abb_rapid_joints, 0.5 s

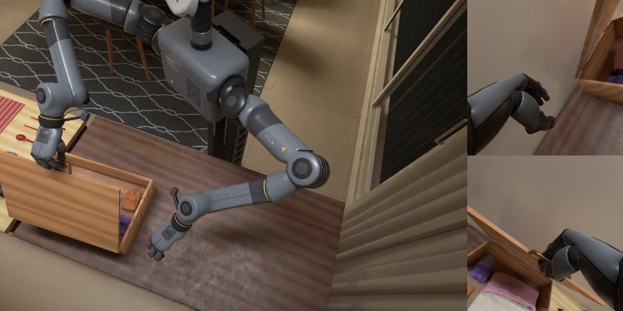R joints 105 71 -107 123 55 -36 68, 590 -61 1202, 14 7 -99, 86 48 16, 0, tips 16 42 122, 24 49 124, 6 46 123, -13 47 119. L joints 56 103 -94 132 10 -33 95, 505 315 1054, 14 0 -99, -99 1 -14, 35, tips 17 -21 124, 26 -73 124, 6 -72 124, -15 -72 121. Torso joints 800. Base. Camera 512 554 2074, -36 -28 -89, -72 69 8
T_ROB_R: MoveAbsJ [104.9,71.5,-106.8,123.1,54.7,-35.6,68.2], vmax, fine, tool0;
T_ROB_R: g_MoveTo 0.0;
T_ROB_R: Set_thumb [16.1,41.9,121.8];
T_ROB_R: Set_index [23.7,49.2,123.6];
T_ROB_R: Set_middle [5.6,46.2,123.2];
T_ROB_R: Set_ring [-12.6,47.1,118.9];
T_ROB_L: MoveAbsJ [55.9,103.3,-93.7,131.6,10.2,-33.4,94.8], vmax, fine, tool0;
T_ROB_L: g_MoveTo 34.6;
T_ROB_L: Set_thumb [17.1,-21.5,123.6];
T_ROB_L: Set_index [25.9,-72.6,124.3];
T_ROB_L: Set_middle [5.6,-72.4,124.3];
T_ROB_L: Set_ring [-14.8,-72.2,121.1];
Set_torso [799.6];
Set_base [0.0,0.0,0.0];

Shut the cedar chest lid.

T_ROB_R: MoveAbsJ [97.6,79.5,-108.3,133.2,42.4,-36.7,73.0], vmax, fine, tool0;
T_ROB_R: Set_thumb [21.0,67.9,108.8];
T_ROB_R: Set_index [22.7,33.6,115.7];
T_ROB_R: Set_middle [5.6,39.5,119.8];
T_ROB_R: Set_ring [-12.5,47.5,118.6];
T_ROB_L: g_MoveTo 34.4;
T_ROB_L: Set_thumb [17.2,-21.2,123.6];
T_ROB_L: Set_index [25.5,-72.4,124.3];
T_ROB_L: Set_middle [5.6,-72.5,124.2];
T_ROB_L: Set_ring [-14.4,-72.0,121.0];
